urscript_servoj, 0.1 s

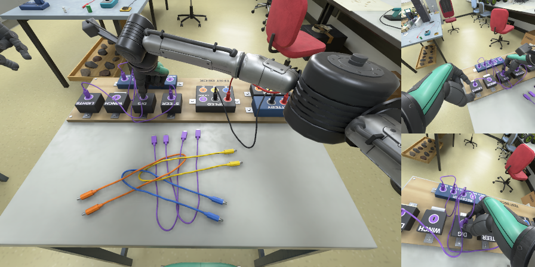R joints 95 -4 -85 64 53 -74 92, 603 169 68, -2 32 -95, 97 -24 -11, 1, tips 11 35 125, 16 57 127, 7 45 63, -10 43 56, -22 41 50. L joints 89 87 -62 97 109 -65 17, 522 383 212, 0 -46 -89, -100 1 -1, 13, tips 15 -27 124, 15 -66 125, 6 -43 74, -10 -40 66, -21 -39 59. Torso joints 199. Base. Head 0 40. Camera 161 0 401, 64 0 -77, 0 -100 0
servoj([1.6564, -0.0649, -1.4806, 1.1183, 0.9239, -1.2839, 1.6040]) # right
rq_move(251) # right
set_thumb([0.011, 0.035, 0.125]) # right
set_index([0.016, 0.057, 0.127]) # right
set_middle([0.007, 0.045, 0.063]) # right
set_ring([-0.010, 0.043, 0.056]) # right
set_little([-0.022, 0.041, 0.050]) # right
servoj([1.5592, 1.5184, -1.0737, 1.6859, 1.8973, -1.1417, 0.2985]) # left
rq_move(221) # left
set_thumb([0.015, -0.027, 0.124]) # left
set_index([0.015, -0.066, 0.125]) # left
set_middle([0.006, -0.043, 0.074]) # left
set_ring([-0.010, -0.040, 0.066]) # left
set_little([-0.021, -0.039, 0.059]) # left
set_torso([0.199])
set_base([0.000, 0.000, 0.0000])
set_head([0.0005, 0.6967])

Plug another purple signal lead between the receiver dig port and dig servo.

servoj([1.6549, -0.0640, -1.5214, 1.1766, 0.8336, -1.3090, 1.7356]) # right
rq_move(255) # right
set_thumb([0.016, 0.053, 0.120]) # right
set_index([0.019, 0.039, 0.121]) # right
set_middle([0.006, 0.045, 0.063]) # right
servoj([1.5598, 1.5156, -1.0734, 1.6826, 1.8964, -1.1430, 0.2980]) # left
set_middle([0.007, -0.043, 0.073]) # left
set_little([-0.021, -0.040, 0.059]) # left
set_base([0.000, 0.000, 0.0002])
set_head([0.0031, 0.6955])
